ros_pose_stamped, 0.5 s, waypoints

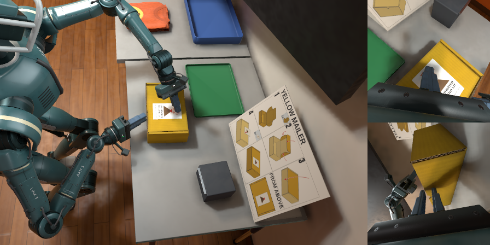R 447 -54 71, 85 52 1, 1 0 -100, 16. L 586 -32 96, 30 -51 -81, -86 -51 0, 0. Base. Camera 427 -673 1060, 16 51 -85, 99 -11 12
right_pose: {position: {x: 0.4474, y: -0.0539, z: 0.0711}, orientation: {x: -0.615, y: 0.344, z: -0.347, w: 0.619}}
right_gripper: {position: 0.0163}
left_pose: {position: {x: 0.5861, y: -0.0320, z: 0.0960}, orientation: {x: 0.826, y: -0.471, z: 0.270, w: 0.152}}
left_gripper: {position: 0.0000}
base: {forward: 0.0000, left: 0.0000, turn_left: 0.000}

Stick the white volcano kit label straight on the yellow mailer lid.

right_pose: {position: {x: 0.4485, y: -0.0542, z: 0.0710}, orientation: {x: -0.616, y: 0.343, z: -0.347, w: 0.618}}
left_pose: {position: {x: 0.5359, y: -0.0322, z: 0.0914}, orientation: {x: 0.826, y: -0.474, z: 0.263, w: 0.155}}
base: {forward: 0.0000, left: 0.0001, turn_left: 0.000}
